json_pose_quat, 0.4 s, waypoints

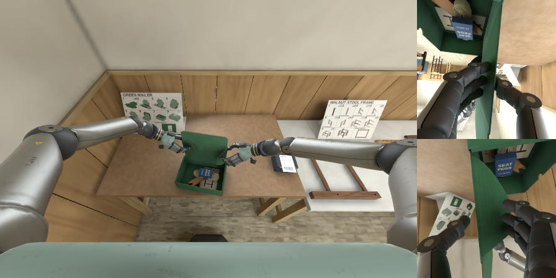R 552 -94 980, 19 80 -57, -97 24 2, 49, tips 0 -35 145, 23 32 147, 0 32 147, -23 35 147. L 601 121 979, -7 -82 -57, 100 -7 -1, 2, tips 0 14 144, 23 -1 147, 0 -6 145, -23 -11 144. Base. Head 0 52. Camera 132 0 1647, 62 0 -79, 0 -100 0
{"right": {"position": [0.552, -0.094, 0.980], "rotation": [0.361, -0.541, 0.702, 0.291], "gripper": 0.049, "thumb": [0.000, -0.035, 0.145], "index": [0.023, 0.032, 0.147], "middle": [0.000, 0.032, 0.147], "ring": [-0.023, 0.035, 0.147]}, "left": {"position": [0.601, 0.121, 0.979], "rotation": [0.310, 0.647, 0.606, -0.343], "gripper": 0.002, "thumb": [0.000, 0.014, 0.144], "index": [0.023, -0.001, 0.147], "middle": [0.000, -0.006, 0.145], "ring": [-0.023, -0.011, 0.144]}, "base": [0.000, 0.000, 0.000], "head": [0.002, 0.900]}

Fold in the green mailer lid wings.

{"right": {"position": [0.554, -0.081, 0.980], "rotation": [0.362, -0.539, 0.703, 0.290], "gripper": 0.035, "thumb": [0.000, -0.028, 0.145], "index": [0.023, 0.025, 0.147], "middle": [0.000, 0.024, 0.147]}, "left": {"position": [0.601, 0.120, 0.979], "rotation": [0.312, 0.648, 0.605, -0.341], "gripper": 0.000, "thumb": [0.000, -0.012, 0.131], "index": [0.023, 0.021, 0.133], "middle": [0.000, 0.007, 0.138], "ring": [-0.023, -0.004, 0.141]}, "head": [0.002, 0.898]}
